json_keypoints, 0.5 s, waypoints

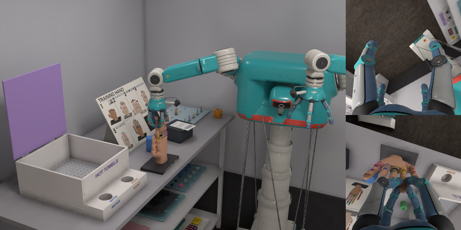R 418 -480 205, 0 0 -100, 82 -57 0, 10, tips 0 -12 122, 11 0 123, 0 12 122, -12 0 122. L 489 147 349, 0 0 -100, 0 -100 0, 126, tips 0 73 123, 73 0 123, 0 -73 123, -73 0 123. Base. Camera 2021 205 921, -87 -33 -36, -36 93 0
{"right": {"points": [418.0, -480.2, 324.6, 406.1, -471.6, 204.6, 430.9, -488.9, 204.7], "thumb": [0.0, -12.0, 122.0], "index": [11.5, 0.0, 122.7], "middle": [0.0, 11.6, 122.4], "ring": [-12.1, 0.0, 122.4]}, "left": {"points": [489.1, 147.0, 469.3, 488.9, 73.9, 349.2, 488.9, 220.0, 349.3], "thumb": [0.0, 72.7, 123.1], "index": [72.8, 0.0, 123.1], "middle": [0.0, -72.8, 123.1], "ring": [-72.8, 0.0, 123.1]}, "base": [0.0, 0.0, 0.000]}

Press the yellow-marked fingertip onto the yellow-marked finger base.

{"right": {"points": [418.1, -480.4, 324.9, 403.2, -469.7, 204.9, 433.8, -491.1, 205.0], "thumb": [0.0, -15.0, 121.5], "index": [14.9, 0.0, 122.6], "middle": [0.0, 15.3, 122.3], "ring": [-15.8, 0.0, 122.2]}, "left": {"points": [488.9, 147.1, 469.2, 488.8, 74.1, 349.2, 488.8, 220.2, 349.2]}, "base": [0.1, 0.0, 0.000]}
